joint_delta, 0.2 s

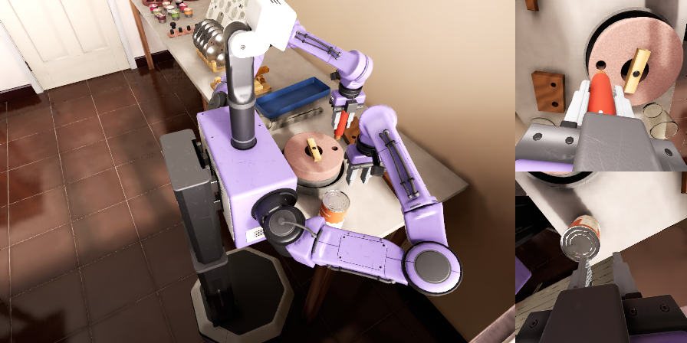R joints 110 51 101 127 -17 -129 49, 340 -139 214, 0 0 -100, 98 -21 0, 33. L joints 136 33 67 107 -21 -102 -6, 423 89 217, 0 0 -100, -98 21 0, 33. Torso joints 738. Base. Camera -124 -563 886, 23 62 -75, 93 -36 0

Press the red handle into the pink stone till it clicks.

L500500500500500500500490 B500500500
